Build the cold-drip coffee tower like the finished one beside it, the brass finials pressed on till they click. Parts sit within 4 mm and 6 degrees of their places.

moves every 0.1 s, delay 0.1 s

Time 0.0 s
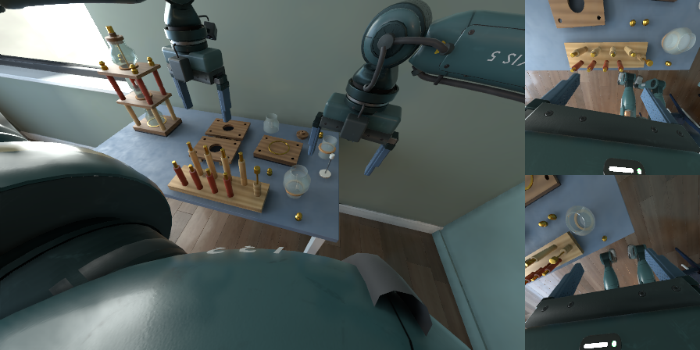C548 R543564318500600500586500450110e598512266 L470552348500600500587500450110e405498310 E530549

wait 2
L498500501
L496499501501500499500
L494499502501499498500e493504495
L491499503501499497500e491504493
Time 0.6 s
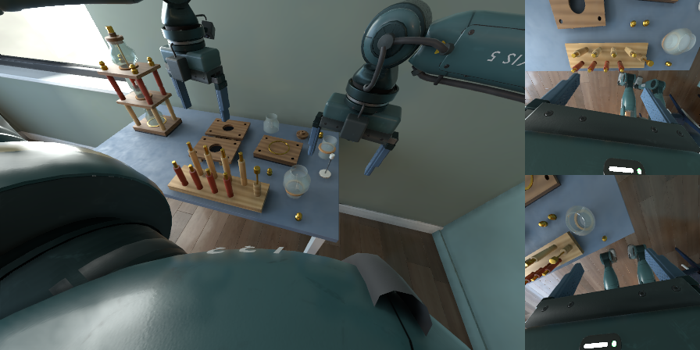C548 R543564318500600500586500450110e598512266 L468552348501600501587499450110e404498310 E530549

L489500503501499497500e489507492
L488500503502500496500e487510491
L488501504502500495500e486512491
L488502504502500495500e485515491
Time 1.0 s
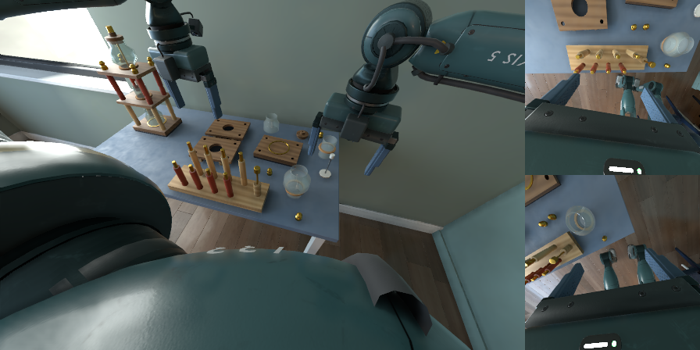C548 R543564318500600500586500449110e598512266 L463552350508600503587494451110e397503306 E530549

L488503503502501494500e485518491
L490504503502502493500e486521492
L494506503502503493500e487523494
L498508502502505493500e489525496
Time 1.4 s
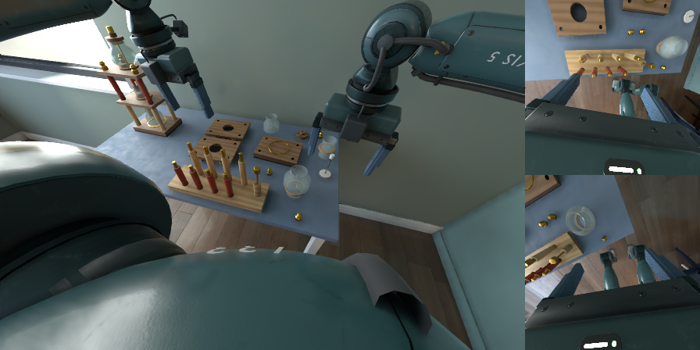C548 R543564318500600500586500449110e598512266 L459554351519598506584487448110e391512302 E530549

L502508502503506492500e492525498
L506508502503507492500e494528501
L511508502503509492500e497529505
L516507502503510493500e501527509
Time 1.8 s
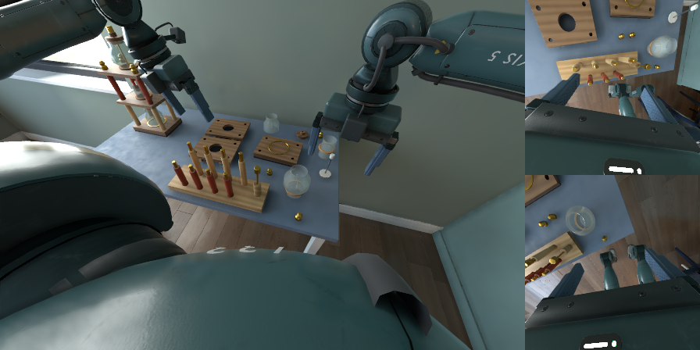C548 R543564318500600500586500449110e598512266 L462557352532595507576479438110e388524303 E530549

L521505501504511493500e504524512
L524504500505512493500e506523514
Re499500500 L527502500506514494500e509521515
L529500499506514495500e511517518
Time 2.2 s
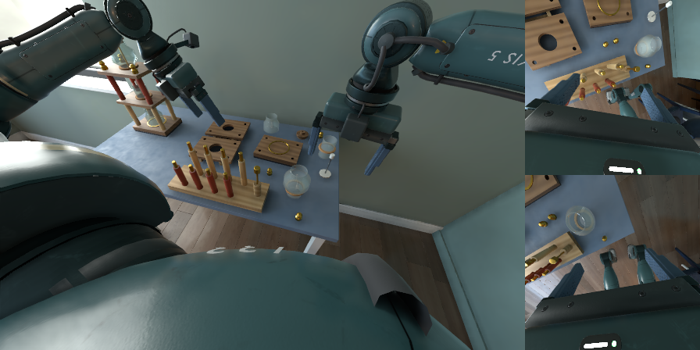C548 R543563318500600500586500449110e598512266 L472559352542591506561477424110e391534308 E530549

L533497498507515496500e515515521
L532496497507515497500e514510519
L529495496507514498500e514506517
L527494496507513498500e516503517
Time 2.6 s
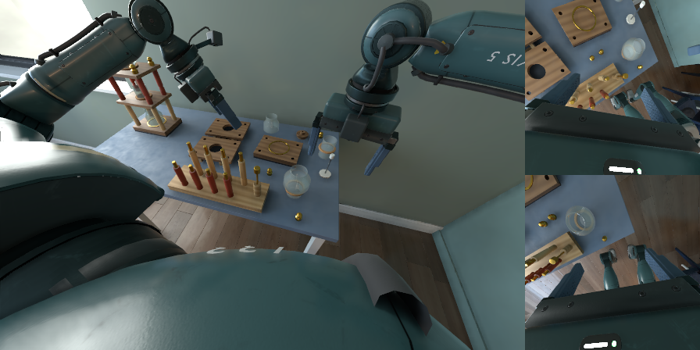C548 R543564318500600500586500449110e598512266 L485557351548588506541484410110e398539317 E530549

L525493496507512499500e514500515
L523493495507511500500e512498513
L520493495507509500500e511497511
L516494496506508500500e510496509
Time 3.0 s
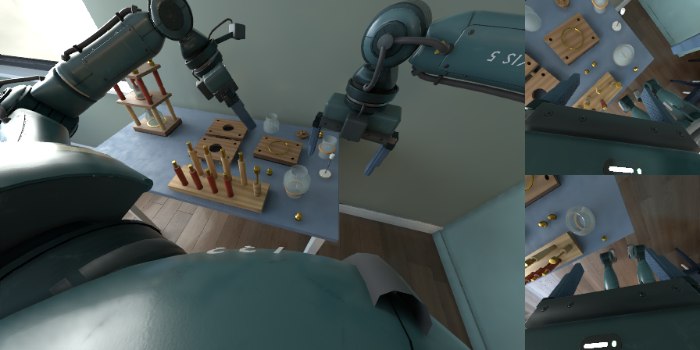C548 R543564318500600500586500449110e598512266 L495554348549587507526493404110e404539322 E530549

L514495497505507500500e509496508
L511496497504505500500e507497506
L507498498503504500500e505498504
L503499499
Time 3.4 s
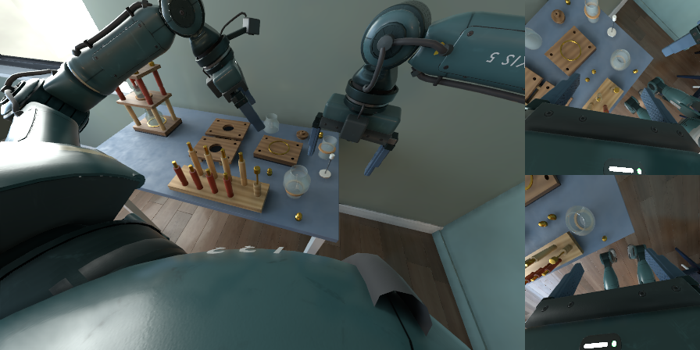C548 R543564318500600500586500449110e598512266 L500553347549587508517500401110e407537325 E530549

L501499500
hold
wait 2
R499500500500501501500
R496501499500503504500
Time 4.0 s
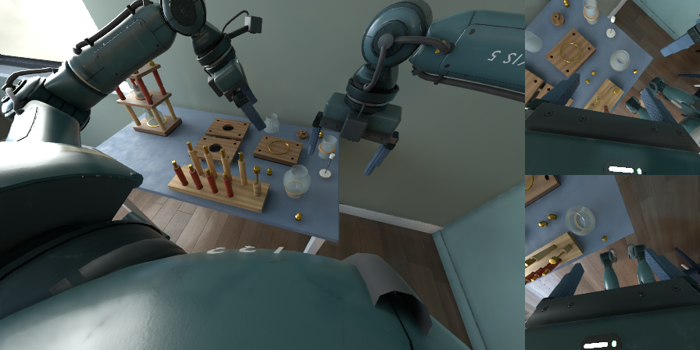C548 R543563318500600500586500449110e598512266 L500552347550586508517500401110e407537325 E530549

R493502498499507507500e505502497
R489502498499511511500e507503496
R485500497498515515500e510504494
R482499497497519519500e513504491
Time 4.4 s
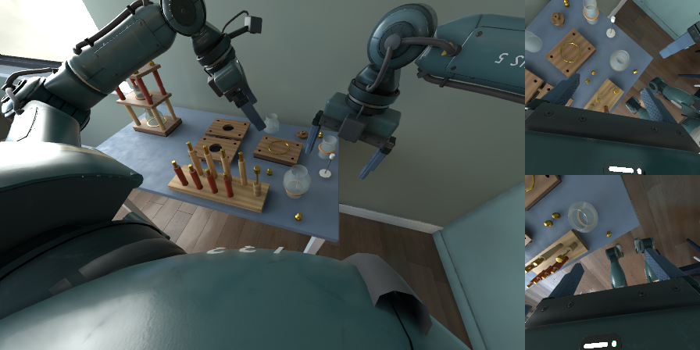C548 R540564318490599500580508441110e600513265 L500552347550586508517500401110e407537325 E530549

R480496497495523522500e514508491
R478491498492526525500e516510489
R477485500489530528500e517509487
R478480502486534531500e519510484
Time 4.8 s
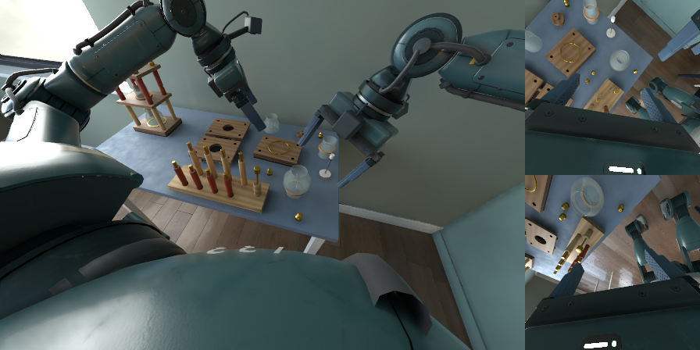C548 R530561317454589502545525414110e608517259 L500553347550586508517500401110e407537325 E530549

R483474506482537533500e520513482
R489468510477538536500e520513480
R497463515473540539500e520514478
R507460520470540541500e519514477
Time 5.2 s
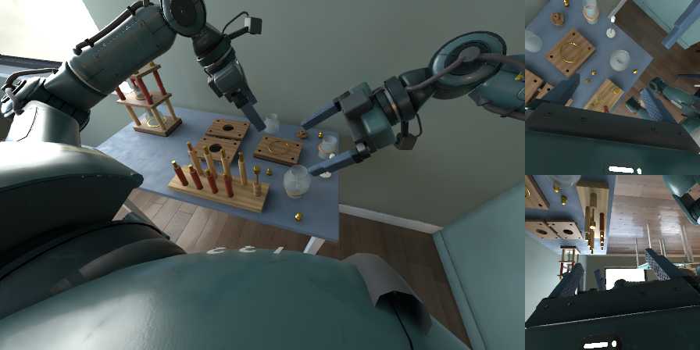C548 R524549320420557517481503402110e616522250 L500553347550586508517500401110e407537325 E530549

R519461524467540543500e519514474
R532464527464540546500e518513472
R544470528463538548500
R556478528463537551500
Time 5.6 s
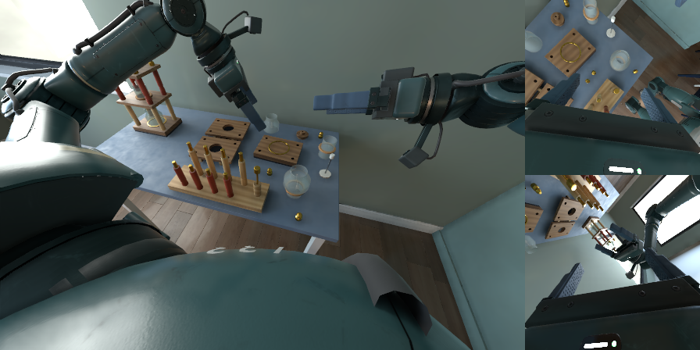C548 R535533331415516551452435441110e624528238 L500552347550586508517500401110e407537325 E530549

R565488525464535551500
R573500521465535552500
R576511513468534551500
R577521505470533551500e508511470
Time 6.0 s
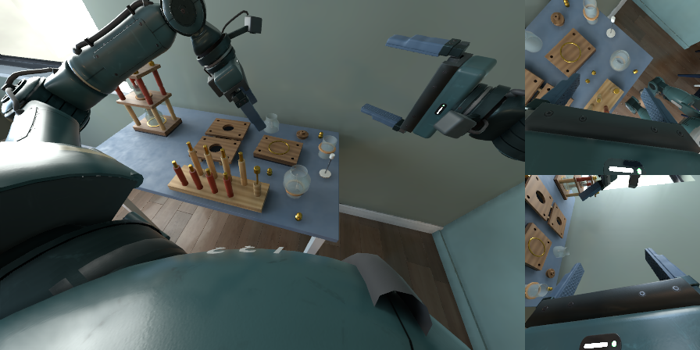C548 R564529340449497586508400502110e629533225 L500552347550586508517500401110e407537325 E530549

R574529497473533549500e507506471
R569535489477532545500e504506474
R562540482480531541500e503506475
R555540476482530538500e502505476
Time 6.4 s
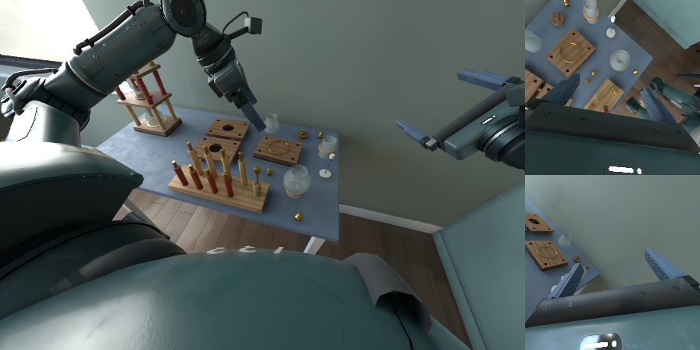C548 R592540338487509599570430515110e630536215 L500552347550586508517500401110e407537325 E530549

R546540472484528534500e501503479
R538537471487526528500e501502480
R531533472489523523500e500503484
R524527474491519519500e500502485
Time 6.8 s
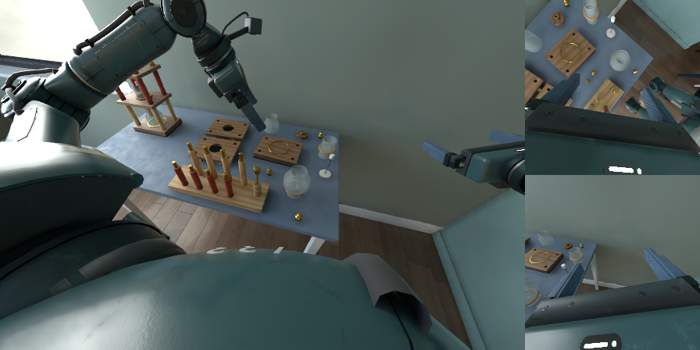C548 R615560325520536591597481486110e631538204 L500553347550586508517500401110e407537325 E530549

R517522477493515515500e499500490
R511515483495512510500
R507509490497507506500
R503504495498503503500
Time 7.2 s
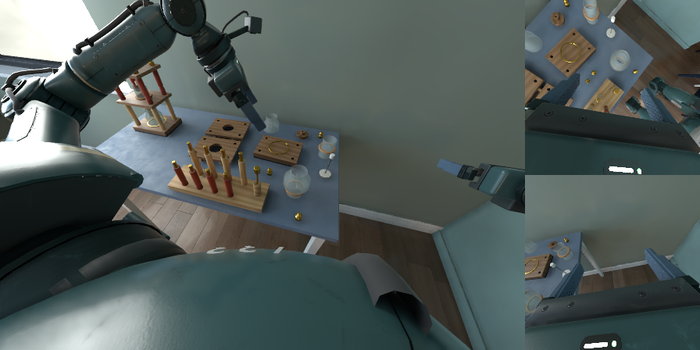C548 R621568316530549582594499467110e631538200 L500552347550586508517500401110e407537325 E530549

hold
hold
hold
hold
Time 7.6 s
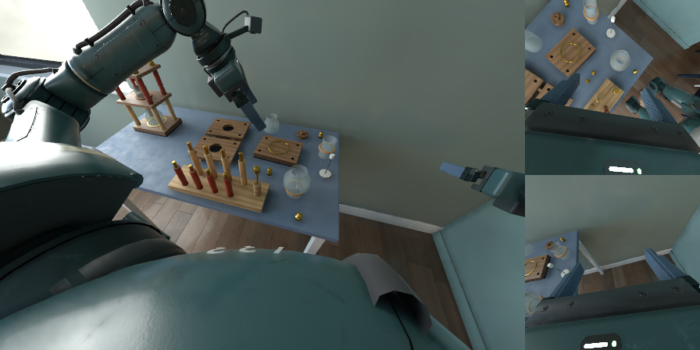C548 R622568315530550581594500465110e631538200 L500552347550586508517500401110e407537325 E530549

B501501501
B503505503
B506510506
B510516509
B513520512
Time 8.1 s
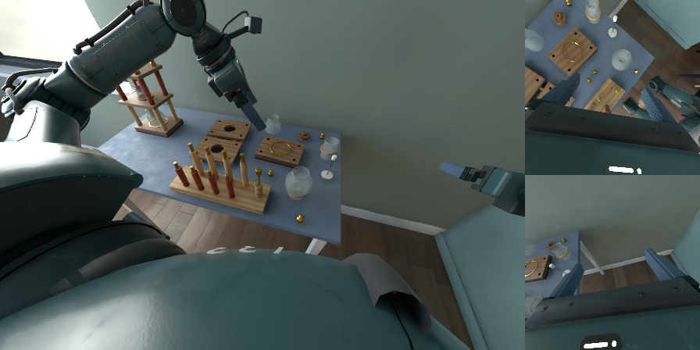C548 R622568315530550581594500466110e630538202 L500552347550586509517500401110e406537326 E530549

R500501501 B515524514
B517528516
B519532518
B521534520
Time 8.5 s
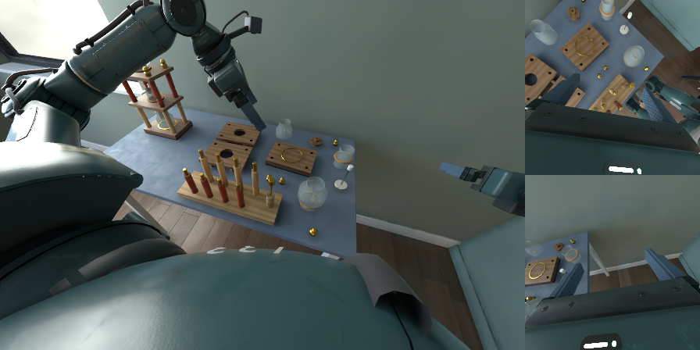C548 R622569315530550581594500466110e630538203 L500552347550586509517500401110e405537327 E530549

B522535521
B523536522
B523537522
B522537522
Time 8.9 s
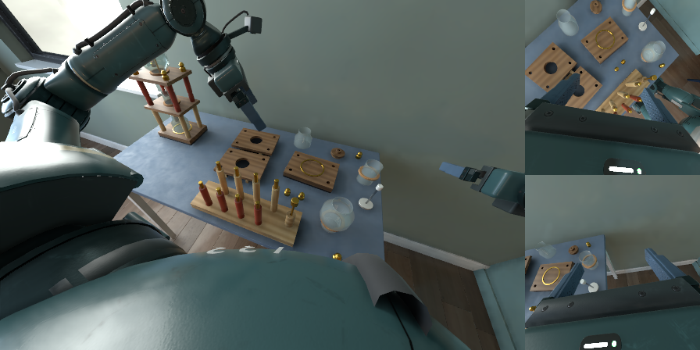C548 R622569315530550581594500466110e630538203 L500552347550586509517500401110e405537327 E530549

B521536521
B521534520
B519531518
B517528516
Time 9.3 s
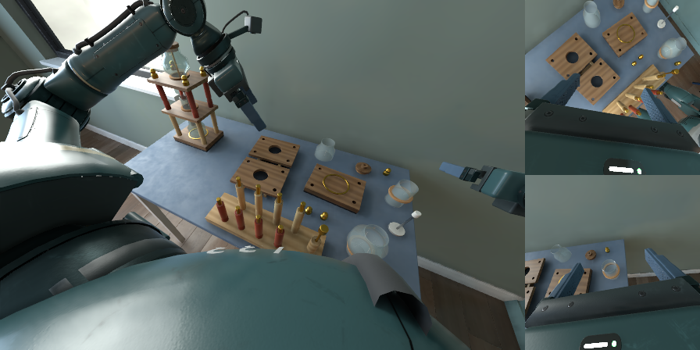C548 R622569315530550581594500465110e630538202 L500552347550586508517500401110e406537326 E530549

B515524514
B513520512
B510515510
B507511507
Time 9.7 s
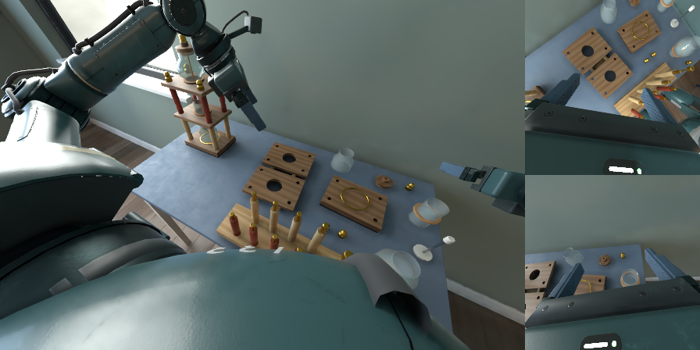C548 R622569315530550581594500465110e631538199 L500552347550586508517500401110e407537325 E530549

hold
hold
hold
hold
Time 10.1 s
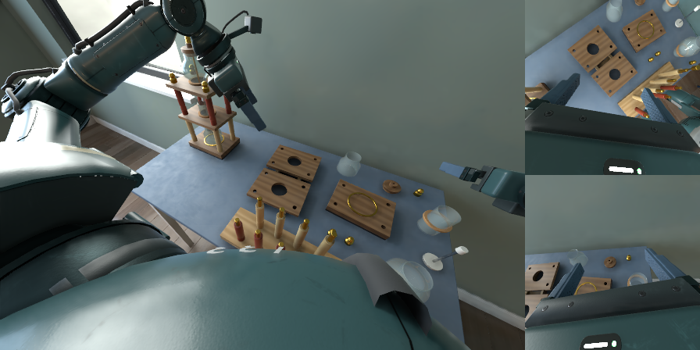C548 R622569315530550581594500465110e631538200 L500552347550586508517500401110e407537325 E530549

hold
E498500
E481501
E452502
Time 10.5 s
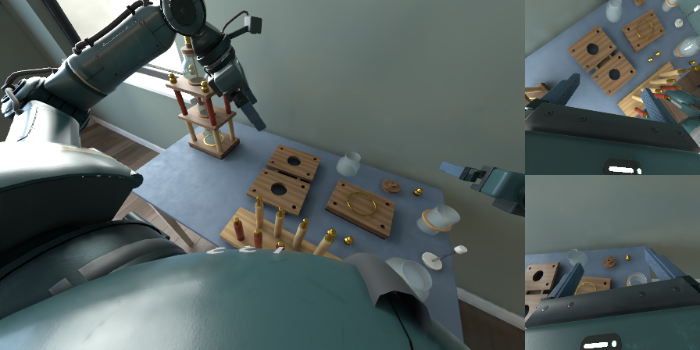C548 R621569316529550581594500466110e631538200 L499552347550586509518500402110e406537325 E529549

E420503
E400503
E399504
E418503
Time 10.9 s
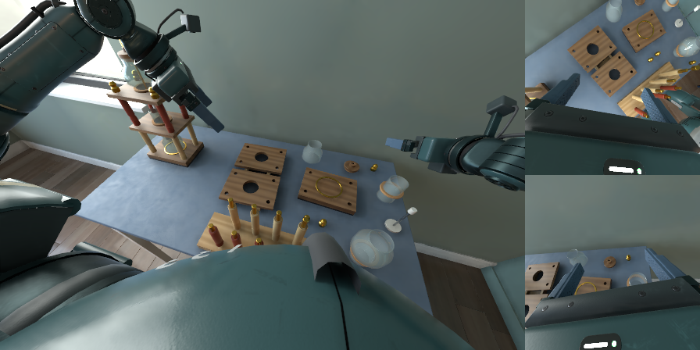C549 R587568351501550586600500499110e634538245 L462552340544586525549500413110e381537289 E510549

hold
hold
hold
hold
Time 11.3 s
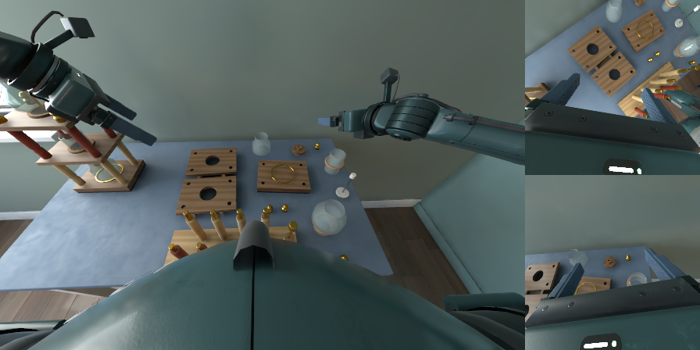C550 R558568367482550585598500521110e627538274 L438552329537586534567500426110e371537261 E497550

hold
hold
hold
R492504505498499500464
R483510511497497499500
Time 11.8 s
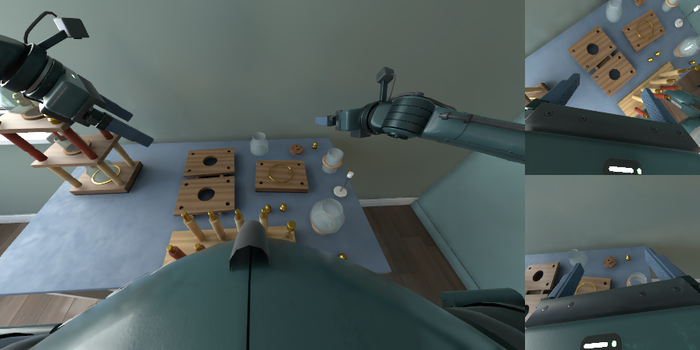C550 R556569368481551584598500522106e626538276 L438552329537586534567500426110e371537260 E497550

R473515517494495498500
R465517520492494498500
R460518523492494498500
R457519524492493497500e464500538
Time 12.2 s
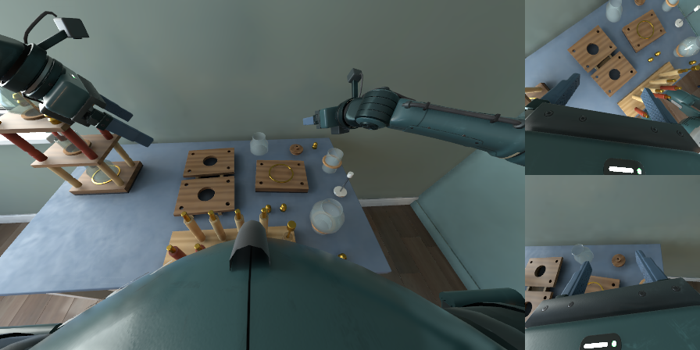C550 R542576377476560576595500530074e616539290 L438552329537586534567500426110e371537260 E497550

R456519524492493497500e462498535
R457518524493494498500e458499533
R457519524494495498500
R457519523494495497500
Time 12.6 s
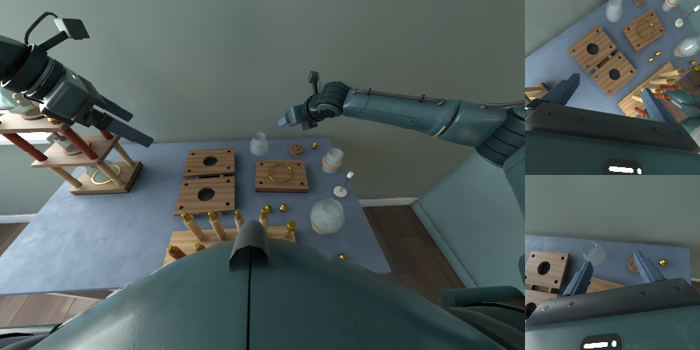C550 R525583386472568568593501538074e603539302 L438552329537586534567500426110e371537260 E497550

R458522522495495497500
R459523522496496498500
R462526520496497499500
R467528517497497499500
